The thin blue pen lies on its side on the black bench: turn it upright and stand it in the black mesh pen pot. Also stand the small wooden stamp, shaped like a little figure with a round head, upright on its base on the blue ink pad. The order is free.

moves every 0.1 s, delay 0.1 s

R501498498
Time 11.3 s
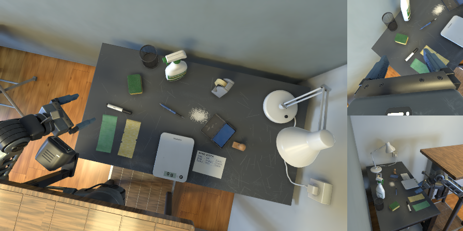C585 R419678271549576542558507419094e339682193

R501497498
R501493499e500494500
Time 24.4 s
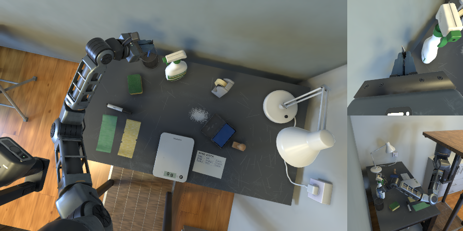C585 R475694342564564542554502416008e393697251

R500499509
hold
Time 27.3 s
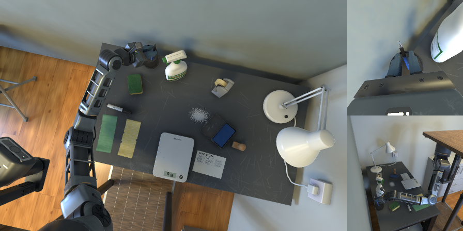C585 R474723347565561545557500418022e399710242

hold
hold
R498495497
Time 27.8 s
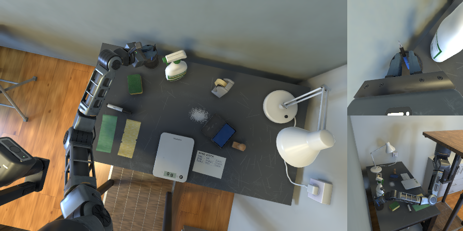C585 R473722346565562545557500418022e399710242

R489482485500501501536
R492482475500502504500
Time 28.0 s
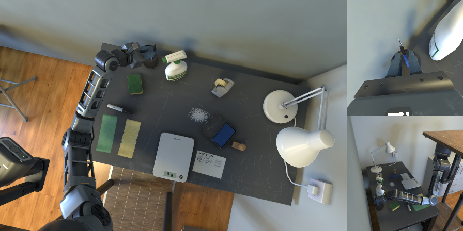C585 R471719344565562545557500418022e398710241

R499485465499504506500
R508492456499505508500
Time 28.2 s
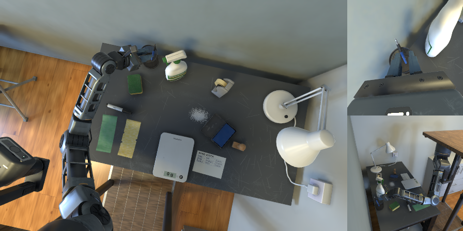C585 R469716338563564544555502417022e395710239

R516498450499506509500e501510486
R523502448498507509500
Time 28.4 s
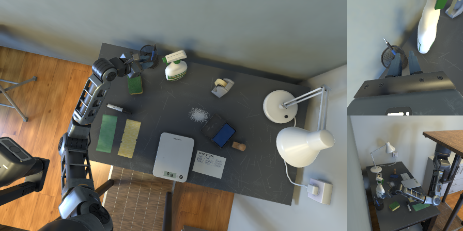C585 R472715328561568541552505415022e393711236

R526504449498507509500
R529505450498507508500
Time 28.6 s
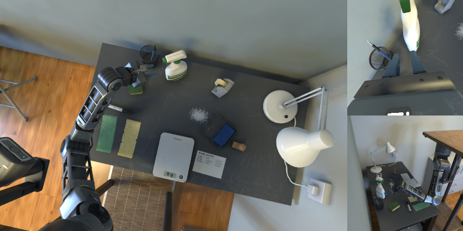C585 R477716317558573537547507412037e394713233

R531505451497508508500
R532505452497508507500
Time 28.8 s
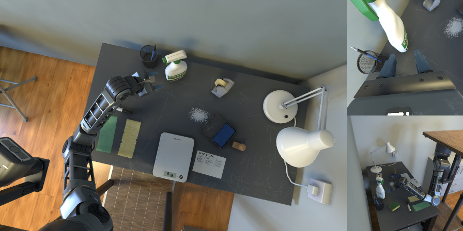C585 R483717307555577533542508410055e396715232

R533505453498508507500
R535504455498509506500
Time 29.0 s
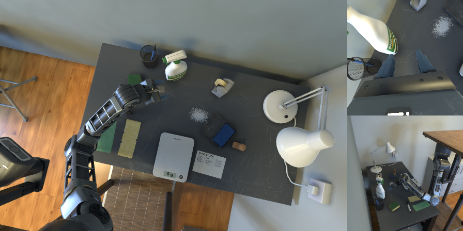C585 R490719297553580528536509407058e398716232

R536504456497509506500
R537504457497509505500e523501515
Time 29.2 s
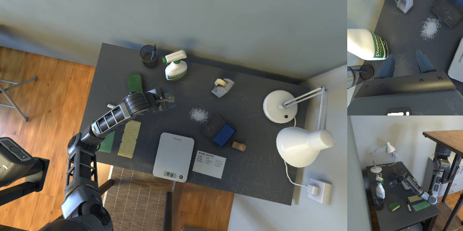C585 R498720287551583523529509405058e401716234

R539503459497509505500e527501516
R541502460498510504500
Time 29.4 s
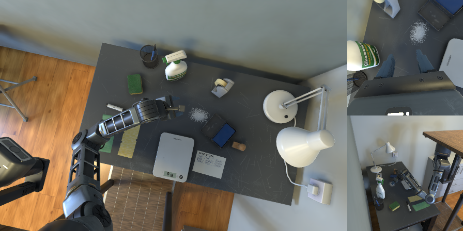C585 R506721279549585518523508403058e406716238

R542501461498510504500
R542501463498510503500
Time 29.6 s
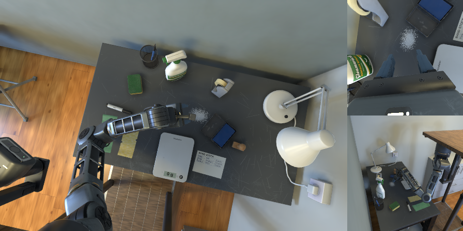C585 R516722270547587513515507401058e412716242

R543501465498510502500
R545501466498510502500
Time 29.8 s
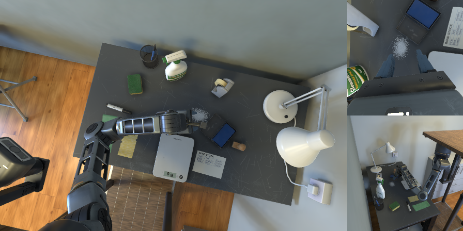C585 R525722263546589508507505400058e419715246

R546500467498511502500
R547499469498512501500e544492513
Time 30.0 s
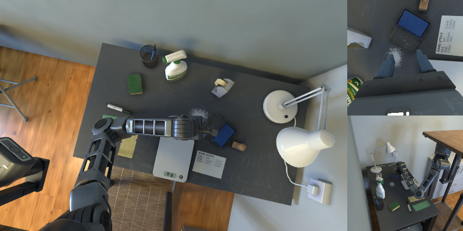C585 R535723256544590503500504400058e428713251

R547500471498512500500
R548501472498512500500
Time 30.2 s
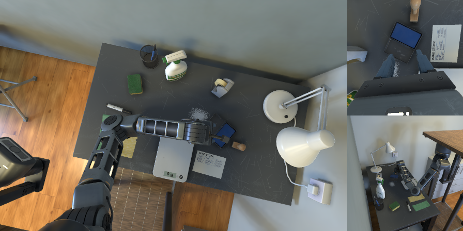C585 R545723249544590498490502400058e438711254

R548503474499511500500
R544505476499511499500
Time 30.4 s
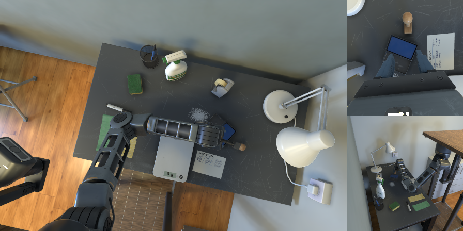C585 R556724243543590493482501402058e448708256

R539506479499510498500
R528506485500508498500
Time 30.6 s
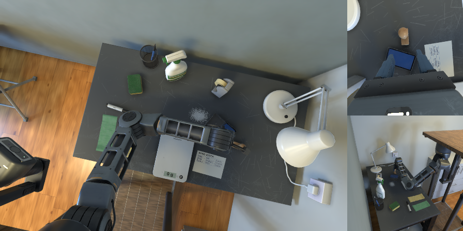C585 R566725239542590488474500403058e457705257

R517504491500505499500
R507501497
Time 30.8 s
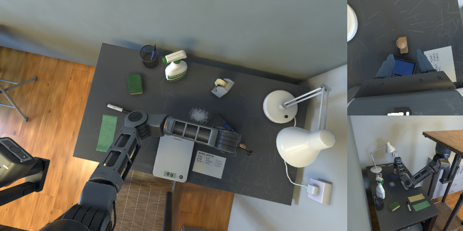C585 R571727236542590486469500405058e463704257

hold
R499499500
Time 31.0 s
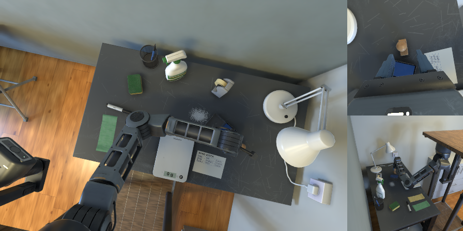C585 R572727235542589485468500405058e465703257

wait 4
R498498500
hold
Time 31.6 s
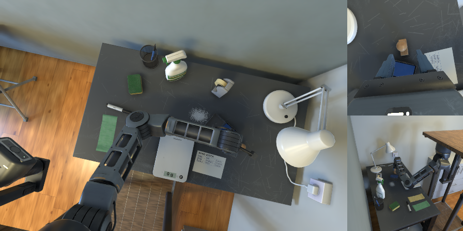C585 R572727235542589485468500405058e464703257

hold
R499499499
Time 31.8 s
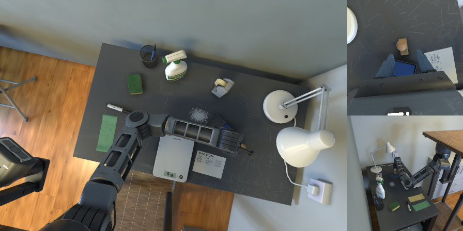C585 R572727236542589486468500405058e464703257

hold
R501500499500500500492
R505503499
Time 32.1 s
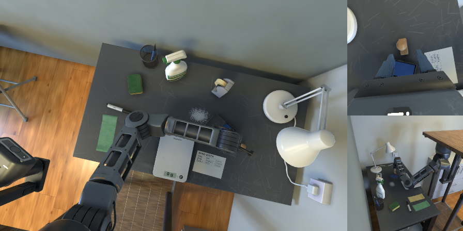C585 R572727236542589485468500405058e464703257

R509508498
R514512497
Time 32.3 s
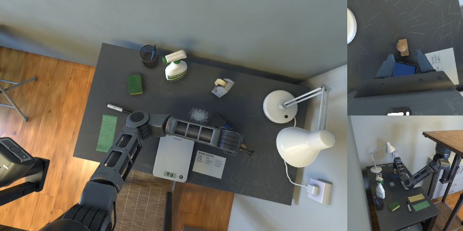C585 R573729236542589485468500405053e465703257

R516515497e511504492
R516515496
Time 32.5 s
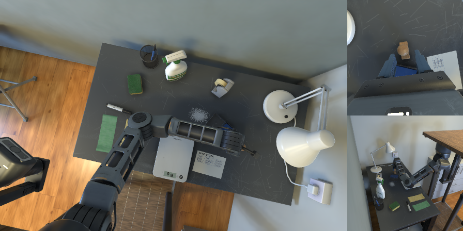C585 R577732235542589485468499405050e467703256

R513512495
R508508496
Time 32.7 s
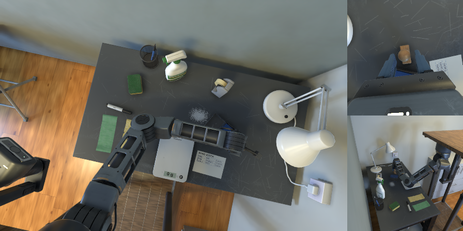C585 R580736234542589485468499405050e469704254

R504504497
hold
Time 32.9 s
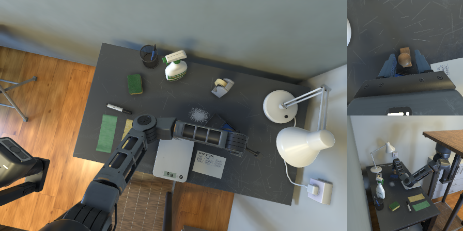C585 R582737234542589485468500405050e471704253

R500499499
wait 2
R499498499501500500473
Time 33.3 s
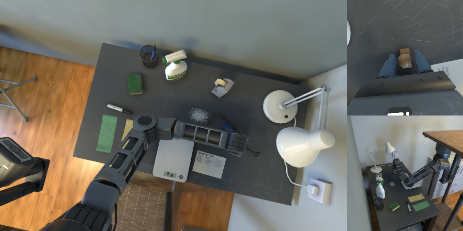C585 R582738234542589485468500405050e471704253

hold
hold
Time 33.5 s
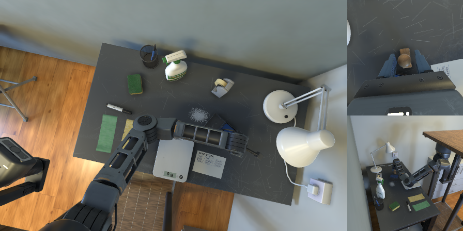C585 R582738234542589486468500405050e471704253

hold
hold
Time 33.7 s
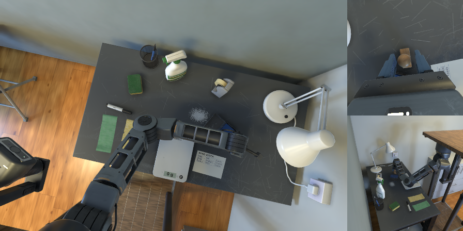C585 R582738234542590486468500405050e471704253

hold
hold
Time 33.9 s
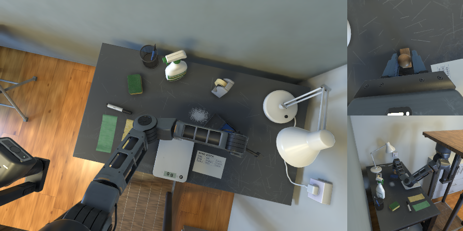C585 R582738234542590486468500405033e471704253

hold
R500497500
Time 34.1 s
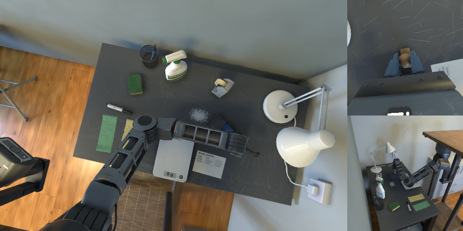C585 R582738234542590486468500405030e471704253

R499495500500499499500
R497490501500497499500
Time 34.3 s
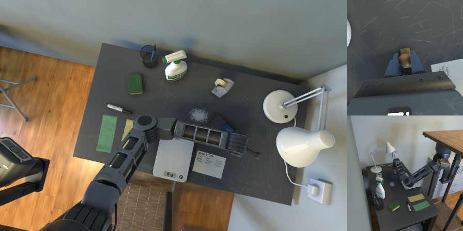C585 R582737234542589486468500405030e471704253

R494486504500493500500
R491483506500489500500
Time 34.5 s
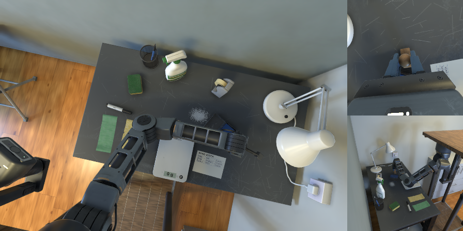C585 R581735234543589487471500404030e471704253

R489484509500485500500
R487487510500482500500
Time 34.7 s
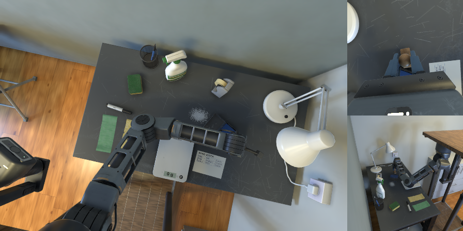C585 R579732236544589491481500402030e469705254

R486490510500482500500
R487493509500482500500
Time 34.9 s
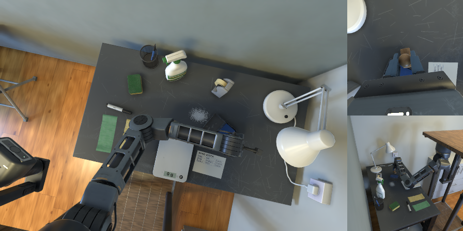C585 R576730238545589497494500400030e467706253

R488495510501481500500
R488497509501481500500
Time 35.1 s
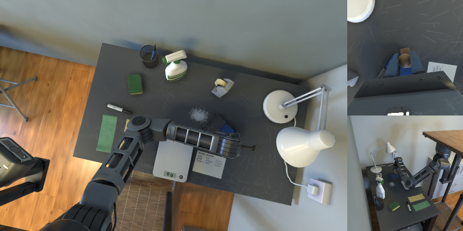C585 R574729241545589504508500400030e466707253

R488498508500482500500
R489498508500482500500
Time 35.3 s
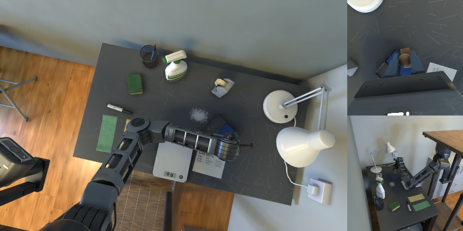C585 R571728243544589510522500403030e464709251

R489499508501481500500e497497505
R490500507501481500500e497488514
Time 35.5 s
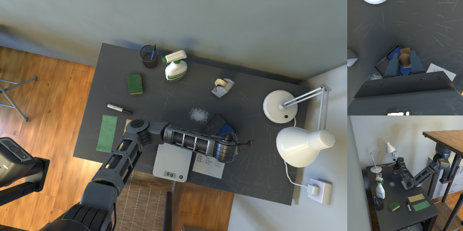C585 R569728245542589516536500407030e464711250

R490501508500482500500e498484517
R491501506500482500500e500485515
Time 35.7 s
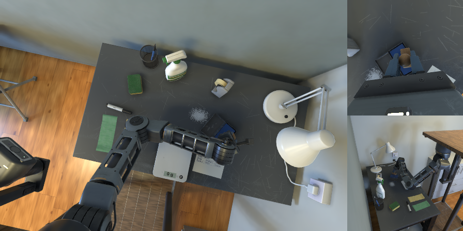C585 R567729247539589522549500413030e463708253

R492502505500483500500e501487512
R494502503500487500500e502489509
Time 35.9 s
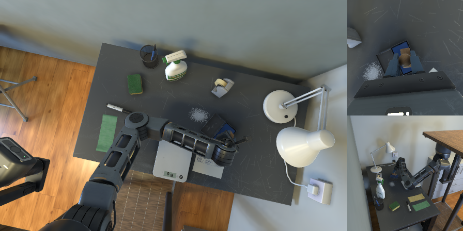C585 R565730248536589527560500420030e463705256

R496501503500491500500e502492506
R497500501500495500500e501495504
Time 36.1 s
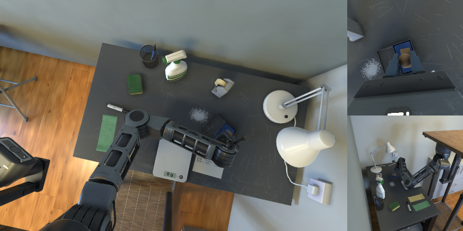C585 R564731249534589530567500426030e463703258

hold
hold
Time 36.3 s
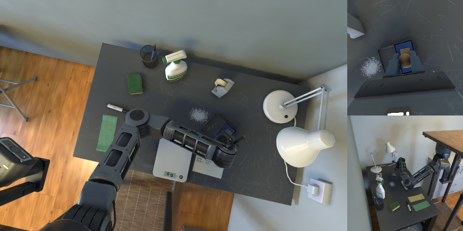C585 R563731249533589531569500428030e463701259

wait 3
R501498498
hold
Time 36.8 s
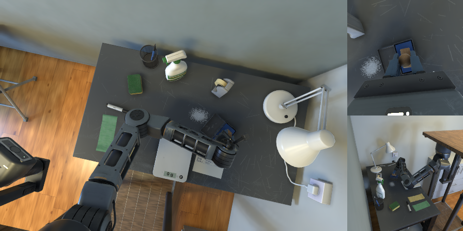C585 R563731249533589531569500428030e463701259

hold
hold
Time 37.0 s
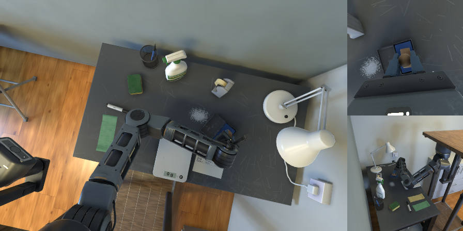C585 R564731249533589531569500428030e464701259

R499501499e499497503
R499503499e499494505
R499505500e499493506
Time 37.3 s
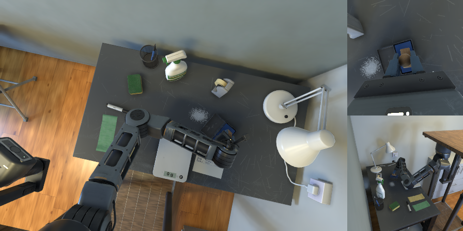C585 R564731249533589531569500428030e464701259

R499505500e499493506
R499504500e499493505
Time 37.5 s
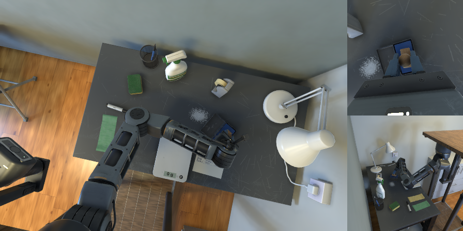C585 R564733249533589531569500428030e463699261

R500502499500500500514e500493505
R500500499e501495504
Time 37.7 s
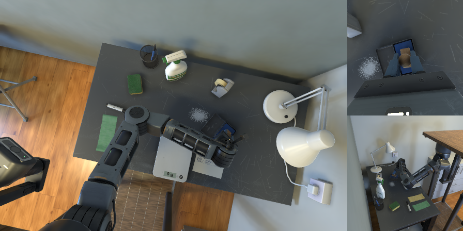C585 R563734249533589531569500428030e463698262

hold
hold
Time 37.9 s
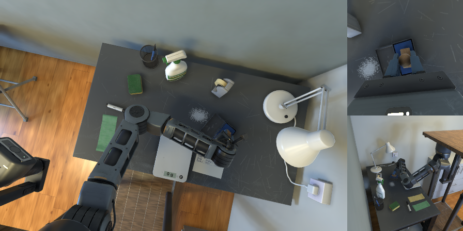C585 R564734249533589531569500428030e463697263

hold
hold
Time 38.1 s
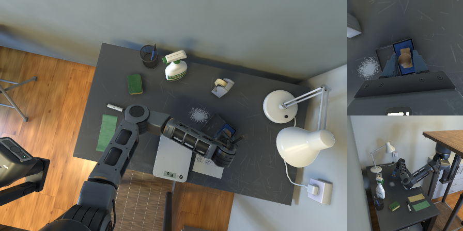C585 R564734249533589531569500428044e463697263

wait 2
R498494497500500500521e500495503
R495488496e500488508
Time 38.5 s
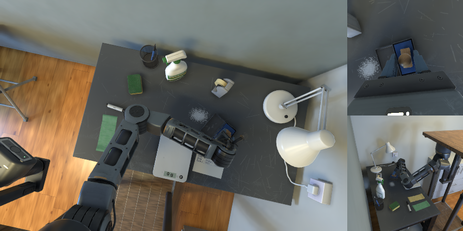C585 R564734249533589531569500428044e463697263

R489481495e498482513
R483475494e495475518
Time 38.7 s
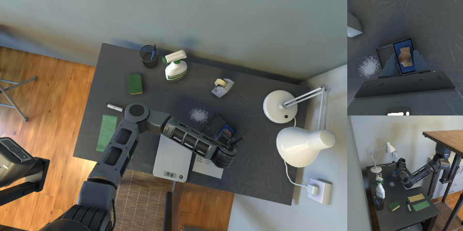C585 R563732248533589531569500428044e463694264

R474473496e486473520
R465476499e475483515
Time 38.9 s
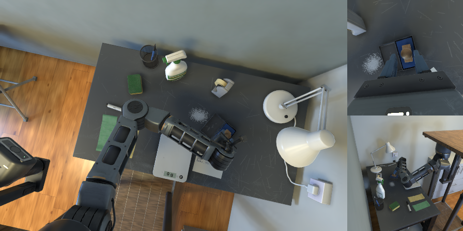C585 R559727247533589531569500427050e462689268

R460481501e468487513
R462485503e468479515
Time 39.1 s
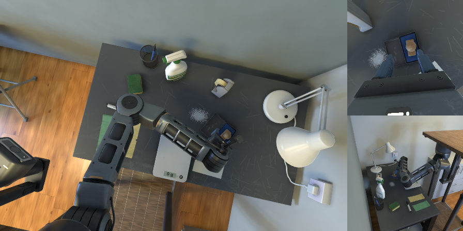C585 R552722247533589531569500428065e457685272

R470490504e474481512
R481493502
